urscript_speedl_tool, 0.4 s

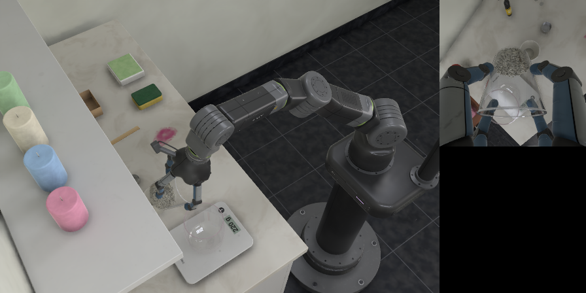R -121 980 575, -36 93 -5, 80 34 50, 90, tips 0 -55 147, 51 -1 146, 0 51 146, -52 0 146. Camera 1193, -1 81 58, 100 2 0

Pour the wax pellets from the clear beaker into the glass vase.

speedl(in_tool([-0.045, -0.039, 0.010, 0.14, 0.13, -0.31]), a=5)
rq_move(127)
set_thumb([0.000, 0.000, 0.000])
set_index([0.000, 0.000, 0.000])
set_middle([0.000, 0.000, 0.000])
set_ring([0.000, 0.000, 0.000])
